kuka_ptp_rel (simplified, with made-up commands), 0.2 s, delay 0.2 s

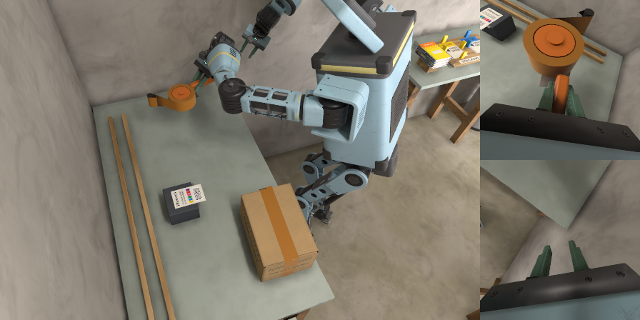R joints 138 21 -126 106 86 -52 -16, 531 -84 229, 41 7 -91, 89 17 42, 34. L joints 99 16 -84 74 41 -115 116, 610 210 211, 25 66 -71, 93 -36 0, 22. Torso joints 470. Base. Camera -98 1124 1211, 28 -54 -79, -87 -50 3

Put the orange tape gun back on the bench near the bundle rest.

R: PTP_REL {A1 0.07, A2 -0.07, A3 0.03, A4 0.10, A5 -0.03, A6 -0.06, A7 0.16}
L: PTP_REL {A1 -0.01, A2 0.18, A3 0.05, A4 0.30, A5 0.02, A6 -0.08, A7 0.08}
L: GRIP(0.0)
SET_base({forward 10.2, left -6.8, turn_left -2.85})
